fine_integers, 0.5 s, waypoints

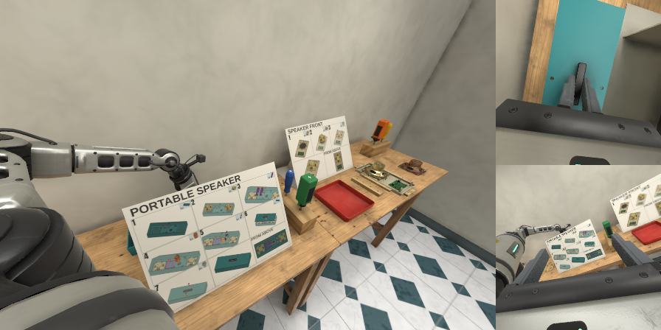R 264 -243 404, 42 91 -7, 87 -42 -25, 110. L 396 453 100, 36 -19 -91, -46 -89 0, 13. Base. Head 34 34. Camera 113 50 559, 68 47 -56, 57 -83 0
26429,-24259,40362,-16445,-7751,-13003,11000,39621,45284,9999,28982,-7004,6157,1326,0,0,0,6006,5999

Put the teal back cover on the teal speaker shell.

26420,-24275,40354,-16450,-7748,-13005,11000,28842,47893,9971,28979,-7123,5960,0,3,-3,-4,6035,6015
